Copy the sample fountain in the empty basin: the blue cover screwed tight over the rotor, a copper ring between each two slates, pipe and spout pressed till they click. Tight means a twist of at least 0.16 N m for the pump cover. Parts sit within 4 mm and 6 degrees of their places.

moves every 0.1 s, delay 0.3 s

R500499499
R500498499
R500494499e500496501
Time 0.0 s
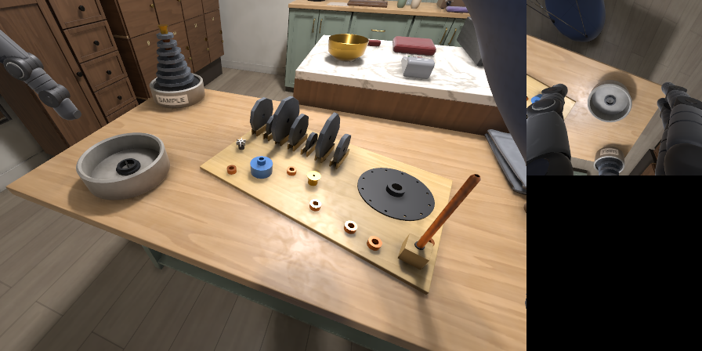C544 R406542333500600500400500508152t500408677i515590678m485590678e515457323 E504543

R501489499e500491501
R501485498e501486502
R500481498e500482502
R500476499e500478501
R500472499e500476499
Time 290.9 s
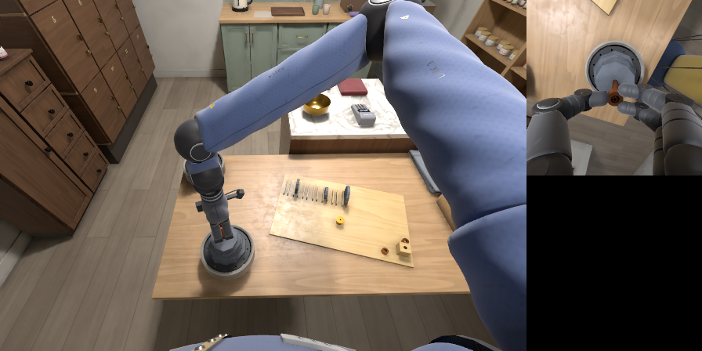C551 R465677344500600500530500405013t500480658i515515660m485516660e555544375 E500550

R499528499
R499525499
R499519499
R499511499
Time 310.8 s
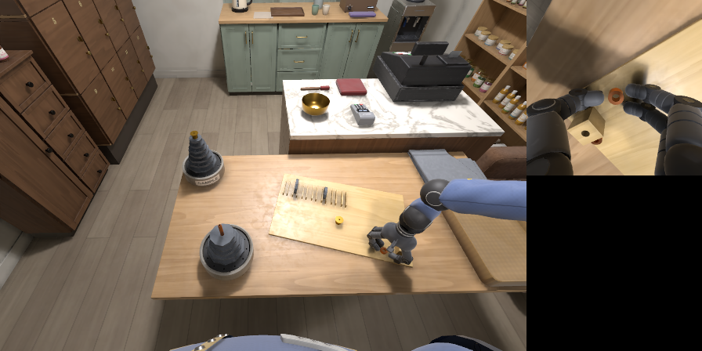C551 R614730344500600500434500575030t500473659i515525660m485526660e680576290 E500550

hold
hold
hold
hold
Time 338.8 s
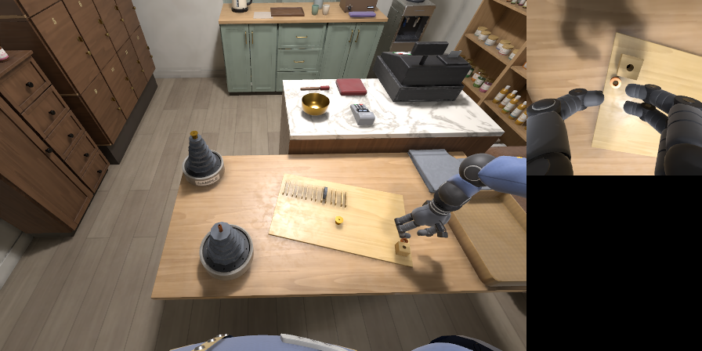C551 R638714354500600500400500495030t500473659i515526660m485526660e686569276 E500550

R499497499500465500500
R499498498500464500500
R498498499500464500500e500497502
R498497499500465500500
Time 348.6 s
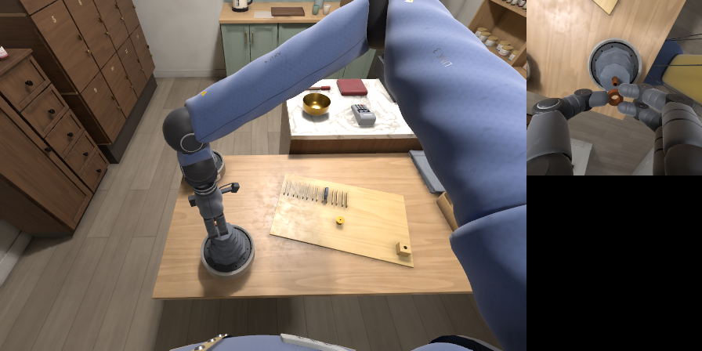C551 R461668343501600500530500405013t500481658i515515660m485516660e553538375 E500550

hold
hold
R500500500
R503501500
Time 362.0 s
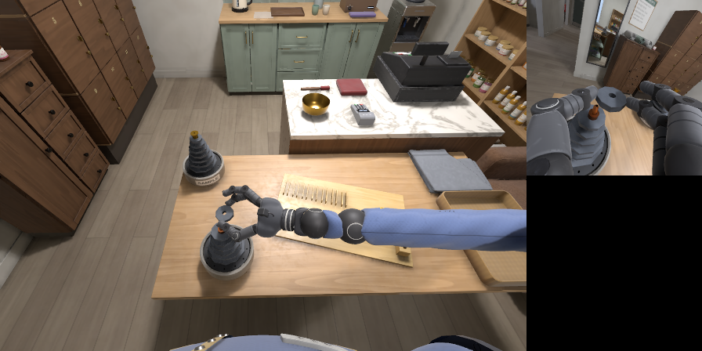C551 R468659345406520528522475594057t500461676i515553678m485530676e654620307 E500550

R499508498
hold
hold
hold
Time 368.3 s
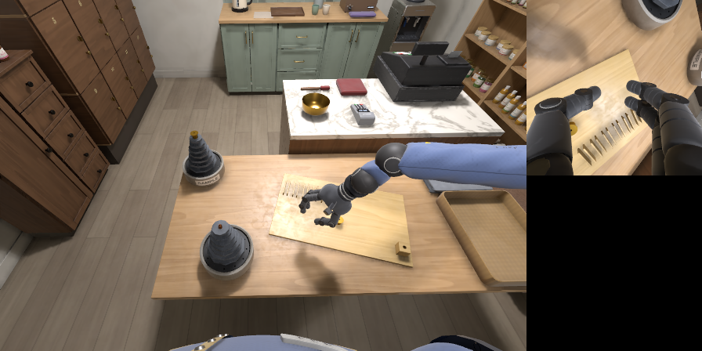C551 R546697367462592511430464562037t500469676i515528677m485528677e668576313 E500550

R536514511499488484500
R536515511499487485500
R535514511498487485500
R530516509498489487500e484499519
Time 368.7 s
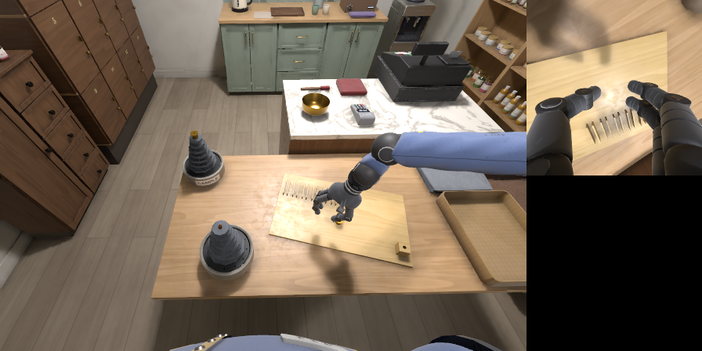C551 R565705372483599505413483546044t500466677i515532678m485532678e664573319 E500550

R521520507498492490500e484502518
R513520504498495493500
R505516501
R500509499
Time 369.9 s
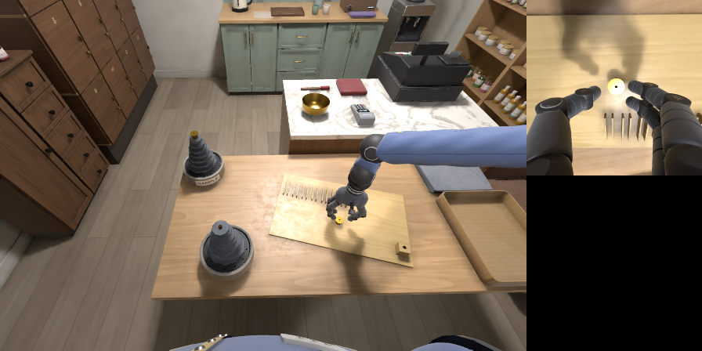C551 R578717376500600500405500532044t500466677i515532678m485532678e657575328 E500550

R499514499
R498510499
R499506498
hold
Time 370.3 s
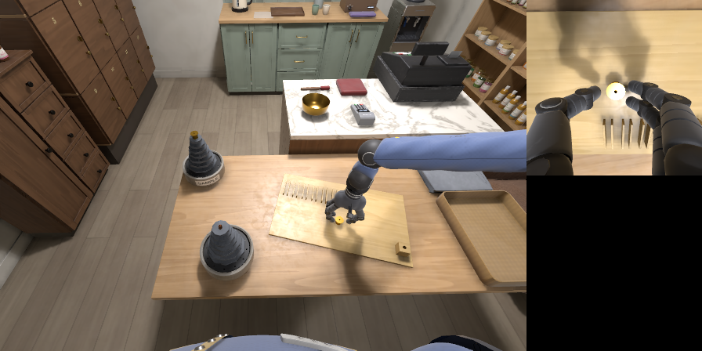C551 R578724376500600500405500532044t500466677i515532678m485532678e656579328 E500550

hold
hold
hold
Rt500504500i500496500m500496500
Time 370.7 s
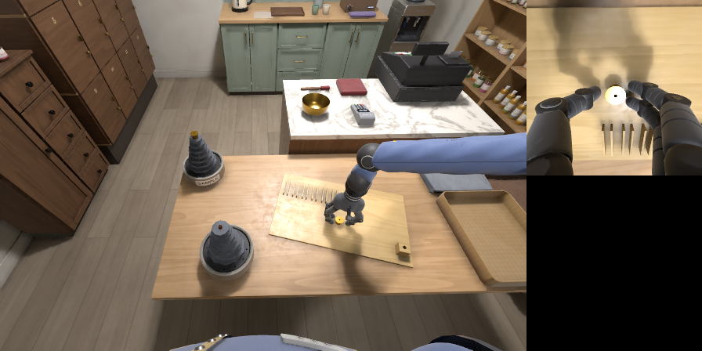C551 R578725376500600500405500532044t500466677i515532678m485532678e655580328 E500550

Rt500505500
Rt500505500i500496500m500496500
Rt500505500i500496500m500496500
Rt500505500i500496500m500496500
Rt500505500i500496500m500496500
Rt500505500i500496500m500496500
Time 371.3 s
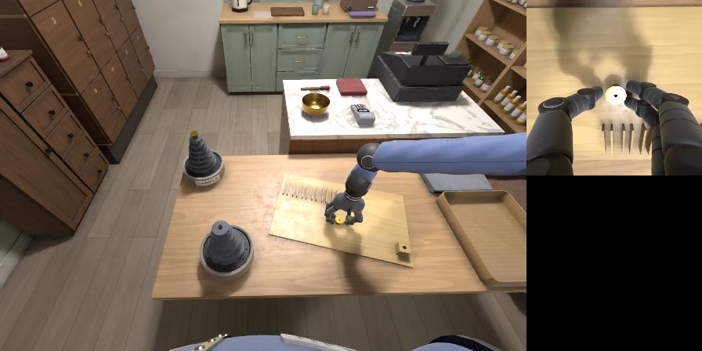C551 R578725376500600500405500532035t500471677i515528678m485528678e655580328 E500550

Rt500505500i500496500m500496500
Rt500505500i500496500m500496500
Rt500499500i500496500m500501500
Rt500499500i500499500m500501500
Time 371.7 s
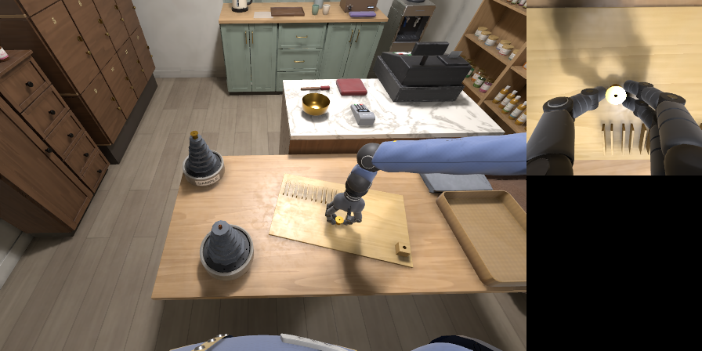C551 R578725376500600500405500532024t500477677i515524678m485523678e655580328 E500550

Rt500505498i500498499m500497499
Rt500510496i500496498m500493498
Rt500508498i500497499m500495499
Rt500507498i500496499m500494499
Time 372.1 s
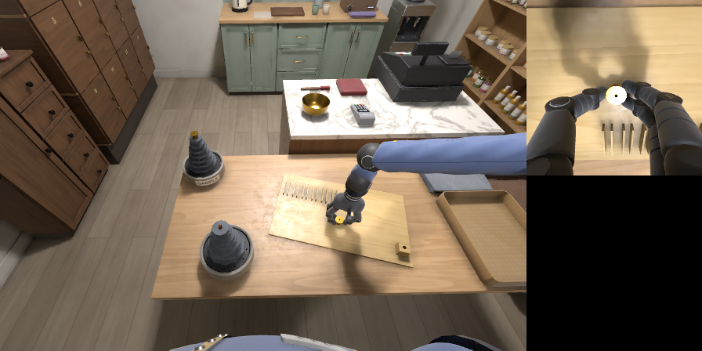C551 R578725376500600500405500532023t500477677i515521678m485523678e655580328 E500550

Ri500495498m500494498
hold
Rt500507498
Ri500495499
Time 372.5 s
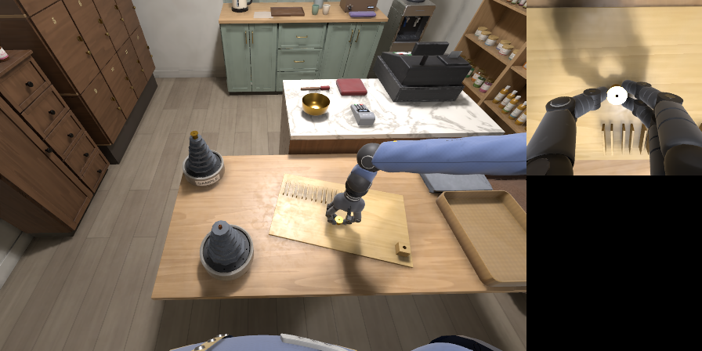C551 R578725376500600500405500532020t500480676i515522678m485522678e655580328 E500550

R499497499m500494498
R499490499t500508497e501493501
R498480499500499500500i500494498
R494466498500498500500m500493498
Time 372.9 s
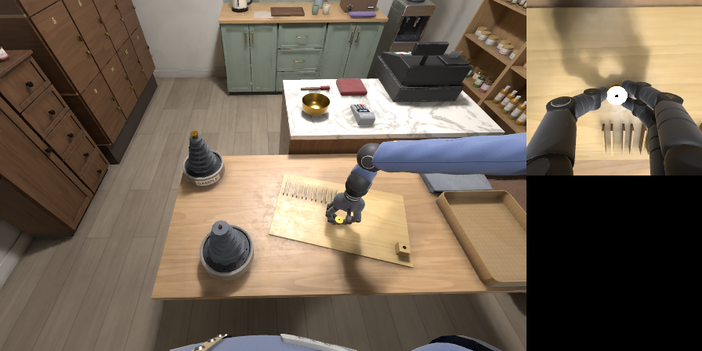C551 R578725376500600500405500532019t500480676i515521677m485522678e655580328 E500550

R487457496500497500500t500508497i500493498
R474452493500494500500t500510497m500492498
R461454489499491499500e487480518
R449461487499488499500i500493498e475483528
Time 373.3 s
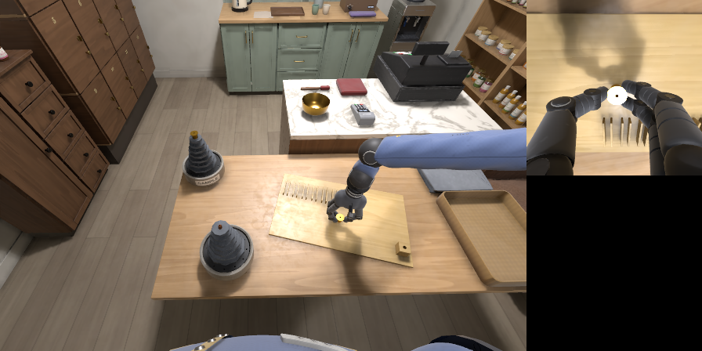C551 R576715375500600501405500530019t500480676i515521677m485522678e657573327 E500550

R442470485499485499500e469488532
R438475484499484500500e464493533
R439476483499485500500e460495533
R440476483499485500500e457493533
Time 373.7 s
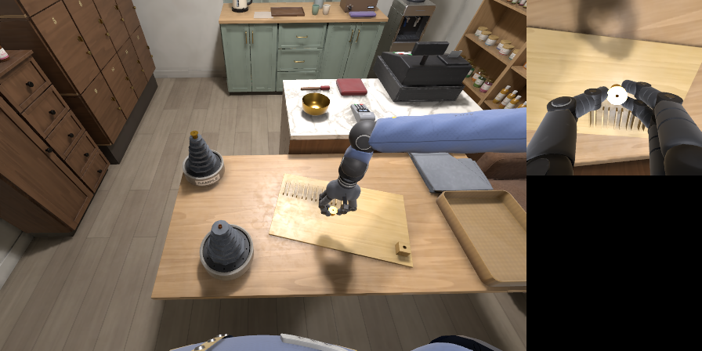C551 R560698371500600501401500516019t500481676i515521678m485522678e648566338 E500550

R439476483500484500500e456492532
R439475482500484500500e452491531
R440476483499485500500e450491529
R440477483499485500500e447492527
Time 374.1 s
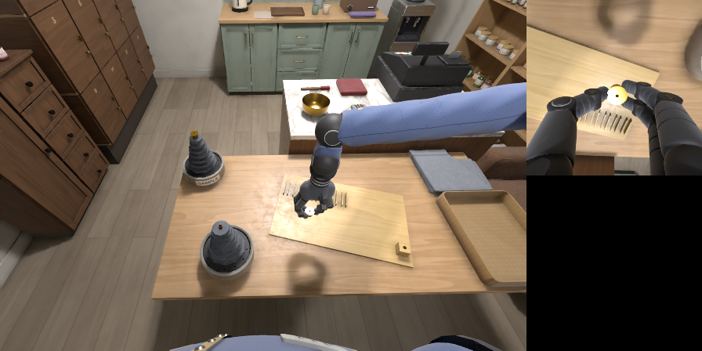C551 R535688365500600500400500493019t500481676i515521678m485522678e630563352 E500550

R440476484500485500500e445489525
R440476483500485500500e445490522
R440476482499485500500e443489520
R440476483499485500500e442488517
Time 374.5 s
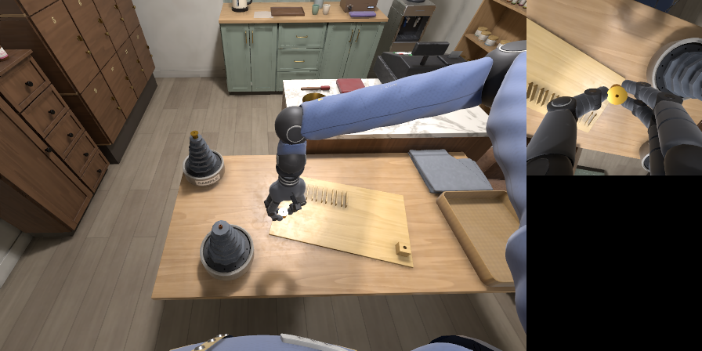C551 R510679358500600500404500471019t500481676i515521678m485522678e607558365 E500550

R441478483500485500500e440485513
R444476485500486501500e439461509
R448480485500487501500e438446504
R457485487500489500500e449459501
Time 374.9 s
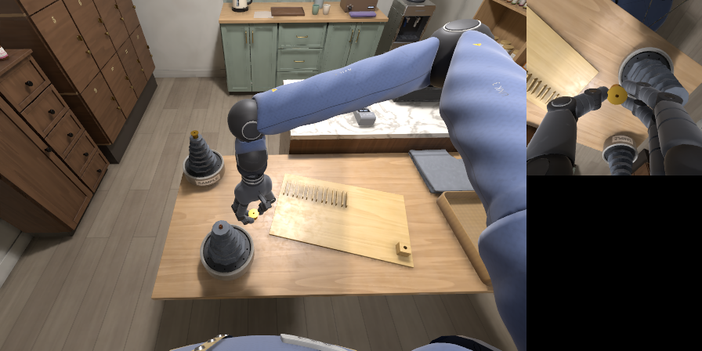C551 R485669351501600500413501451019t500481676i515521678m485522678e581551373 E500550

R466491490499491500500e465484500
R481502495499495501500
R493508498
R499506500
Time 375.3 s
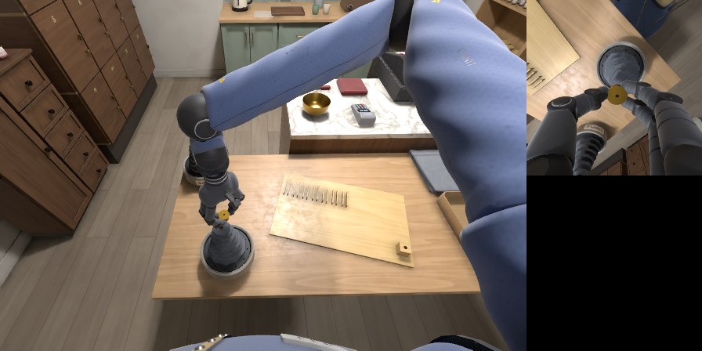C551 R466662347501600501423501436019t500481676i515521678m485522678e559536375 E500550

hold
R499499498
hold
R498499498
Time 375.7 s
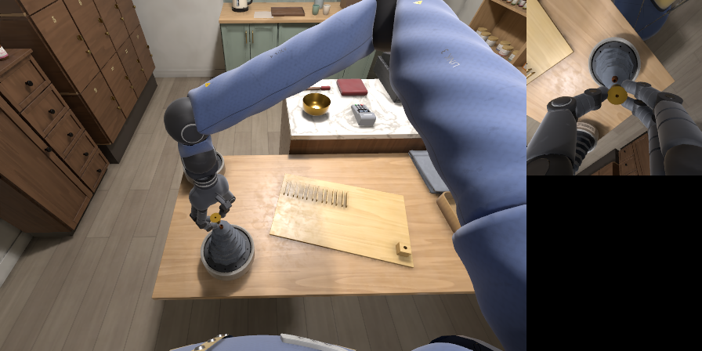C551 R462665346500600500425500434019t500481676i515521678m485522678e557538375 E500550

hold
R500500499
R502501498
R503501496t500509497i500492498m500491497
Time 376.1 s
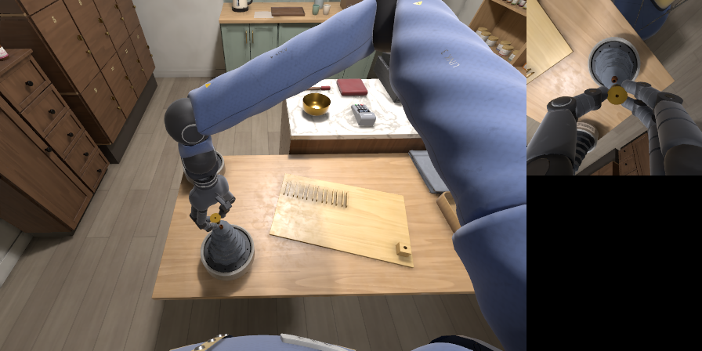C551 R462665346500600500425500434019t500481676i515521678m485522678e557538375 E500550

R504501496
R504501496
R503502496
R502502497
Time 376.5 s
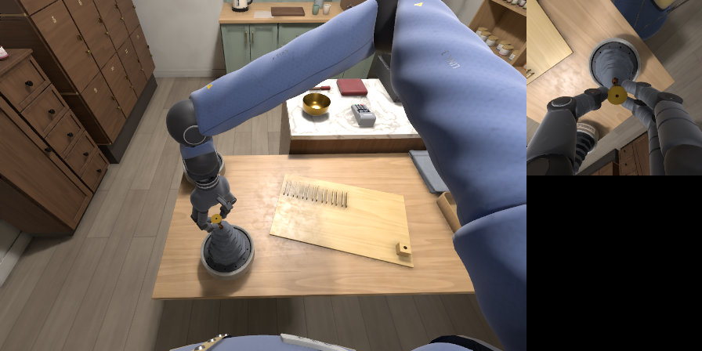C551 R464665345500600500425500434019t500480677i515521678m485522678e558539375 E500550

R502503498
R501503498
R500504498
R499505498
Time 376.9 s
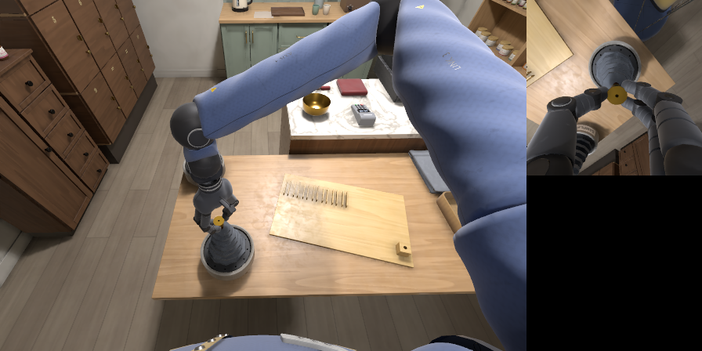C551 R465667344500600500425500434019t500480677i515521678m485522678e559540375 E500550

R499505499
R499505499
R499504499
R499503499
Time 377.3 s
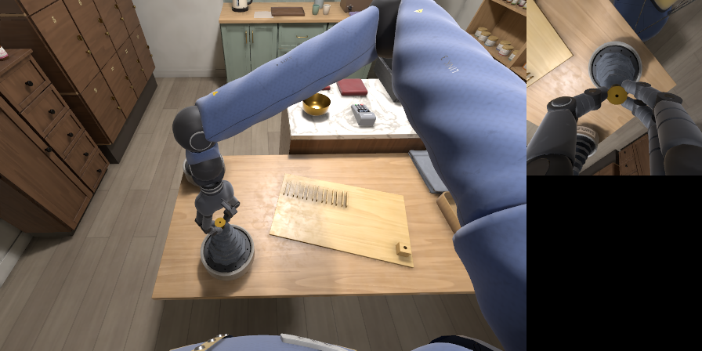C551 R465669344500600500425500434019t500480677i515521678m485522678e559542375 E500550

R499498499
hold
hold
hold
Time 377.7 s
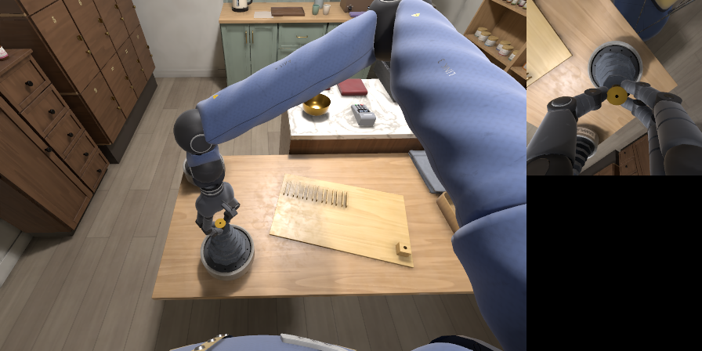C551 R465670344500600500425500434017t500481676i515520678m485520677e559543375 E500550

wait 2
Rt500505498i500496499m500496499
R499498498t500501500i500499500m500499500
R499497498t500499500i500501500m500501500
R499497499t500497500i500503500m500503500
R499497499t500497500i500504500m500504500
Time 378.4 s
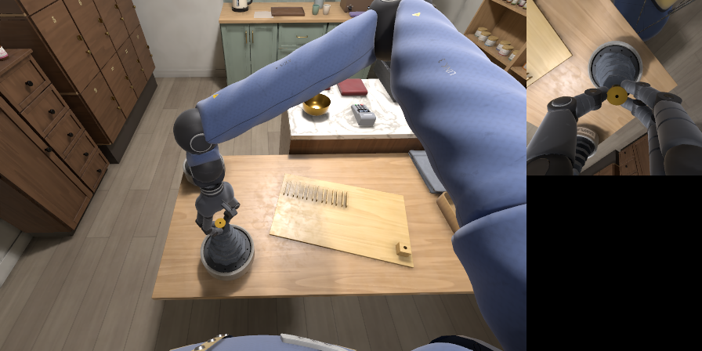C551 R465670344500600500425500434018t500481677i515520678m485521677e559543375 E500550

R499496499t500492500i500506500m500507500
R498492498t500489500i500509500m500510500
R497488497
R496486497t500495500i500504500m500504501
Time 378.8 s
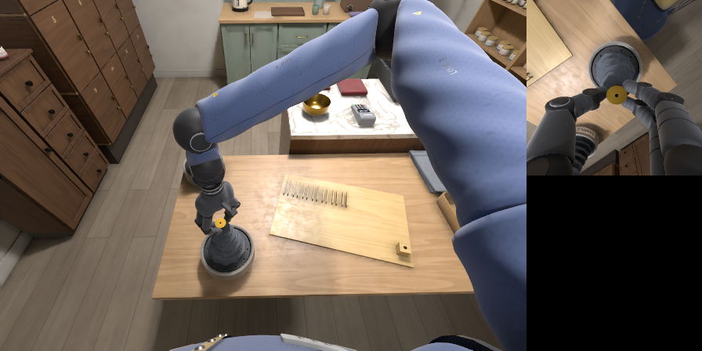C551 R465669344500600500425500434026t500476677i515525678m485525678e559542375 E500550

R496487498m500500501
Rm500499500
hold
R499499499
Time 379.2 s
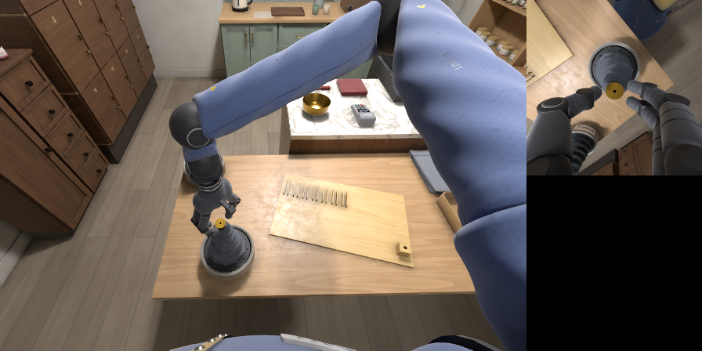C551 R464664343500600500425500434042t500467677i515531678m485532678e559539375 E500550

hold
R499499498t500505500i500496500m500496500
Rt500506500i500495500
Ri500495500m500496500
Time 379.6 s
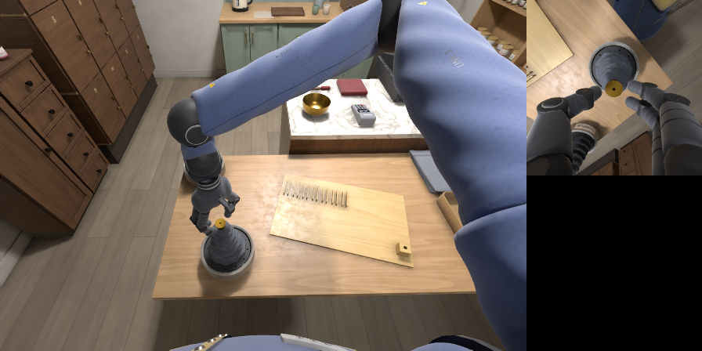C551 R464663343500600500425500434041t500467677i515531678m485531678e559538375 E500550

Rt500506500i500495500m500495500
Rt500506500i500495500
Rt500506500i500495500m500496500
Rt500506500i500495500m500496500
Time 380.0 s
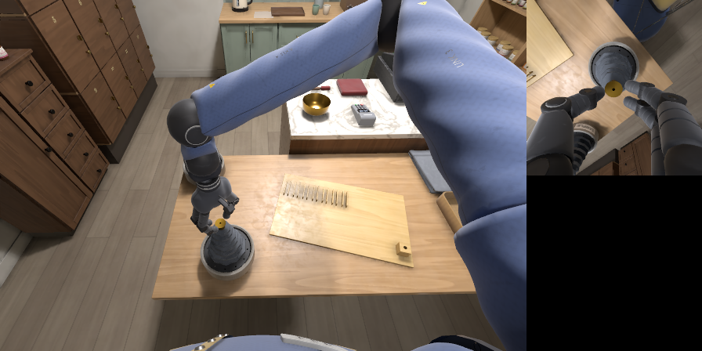C551 R464663343500600500425500434030t500474677i515526678m485526678e559538375 E500550

Rt500506500i500495500m500496500
Rt500506500i500495500m500496500
Rt500506500i500495500m500496500
Rt500505500i500495500m500496500
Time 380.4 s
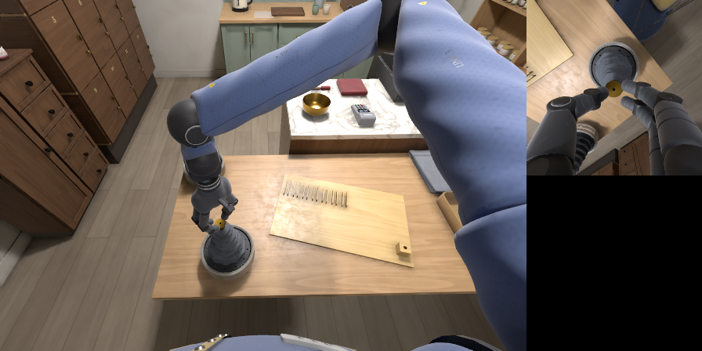C551 R464663343500600500425500434017t500481677i515520678m485522678e559538375 E500550

Rt500505500i500495500m500496500
Rt500505500i500495500m500495500
Rt500504500i500495500
Ri500495500m500495500
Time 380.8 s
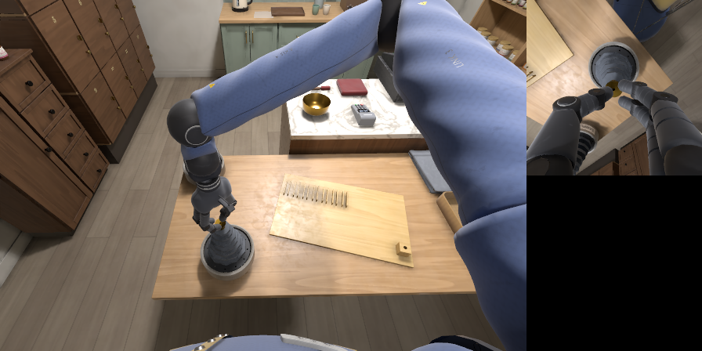C551 R464663343500600500425500434005t500488677i515514678m485517678e559538375 E500550

Ri500495500m500495500
Rm500495500
Rm500495500
Rt500502499i500498499m500499500
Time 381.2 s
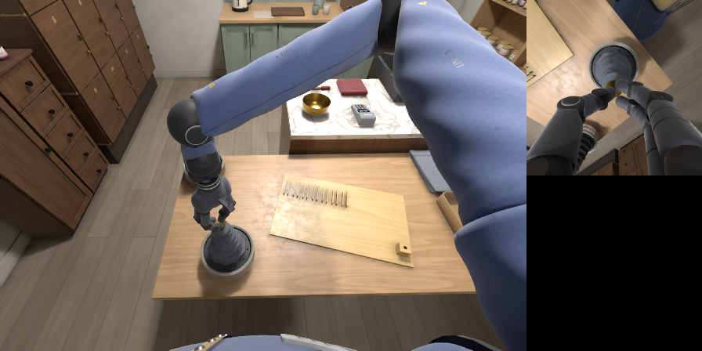C551 R464663343500600500425500434000t500492677i515508678m485511678e559538375 E500550

Rt500504498i500497498m500499499
R499501499t500505497i500496498m500498498
R499503499t500506497i500495498m500497498
R499504499t500502499i500497499m500499500
R499503499t500501500i500498500m500500501
